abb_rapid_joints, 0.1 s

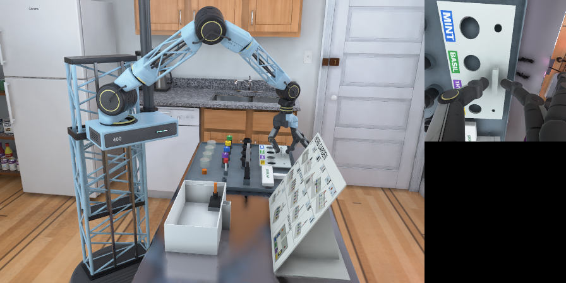R joints -40 49 29 89 -29 49 32, 433 642 969, -1 0 -100, 67 74 -1, 24, tips 0 -26 175, 30 124 158, 0 22 178, -30 122 160. Torso joints 580. Camera 1557 -573 1538, -77 55 -31, 58 81 1
MoveAbsJ [-40.5,49.1,29.2,89.3,-28.6,49.5,32.4], vmax, fine, tool0;
g_MoveTo 24.2;
Set_thumb [0.0,-25.9,175.3];
Set_index [30.3,123.6,157.8];
Set_middle [0.0,21.6,178.1];
Set_ring [-30.3,121.9,159.6];
Set_torso [579.5];

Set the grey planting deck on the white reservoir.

MoveAbsJ [-40.6,49.4,28.9,89.3,-28.8,48.9,32.5], vmax, fine, tool0;
g_MoveTo 21.3;
Set_thumb [0.0,-22.9,176.3];
Set_index [30.3,125.3,157.2];
Set_middle [0.0,19.6,178.1];
Set_ring [-30.3,124.2,157.2];
